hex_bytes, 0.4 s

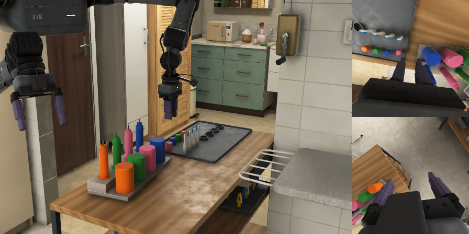R -338 325 1016, 25 89 -38, -80 -3 -60, 94. L -16 448 1509, 0 100 0, -45 0 -89, 28. Camera 619, 0 29 96, 100 -1 0

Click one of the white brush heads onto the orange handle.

8007FF80080080080000098D606A5B807805853B40
